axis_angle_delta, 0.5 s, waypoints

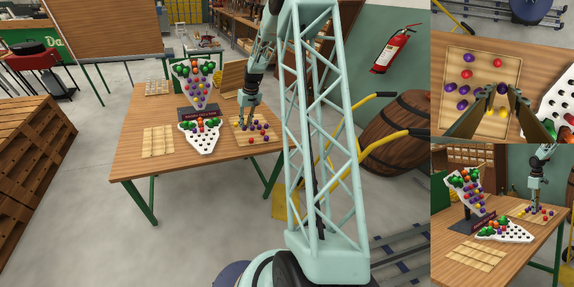R 849 -202 920, 0 0 -100, 0 100 0, 32. Camera 59 191 1591, 69 -17 -70, -23 -97 0

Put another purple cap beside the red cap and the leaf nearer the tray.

position: 8.0 18.7 1.0; rotation: 0.31 0.81 0.50 0.1; gripper: 0.0
